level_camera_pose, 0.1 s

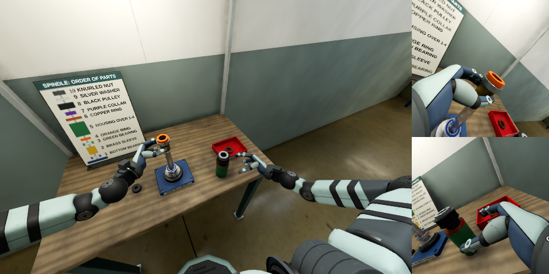R 152 515 373, -98 20 1, 1 0 100, 78, tips 12 -7 104, 19 82 106, 5 86 105, -8 34 55. L -161 377 355, 86 5 51, 51 1 -86, 31, tips 13 -15 105, 20 -59 105, 5 -59 105, -8 -36 47. Base. Camera 603, 0 69 73, 100 0 0
R538629343402520501501500600078t500500500i500500500m500500500r500500500 L460594339586505551551501414031t500500500i500500500m500500500r500500500 B500500500

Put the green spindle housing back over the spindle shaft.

Ri500504498 L460597339586505551551501414016t502482496i499508498m501508497
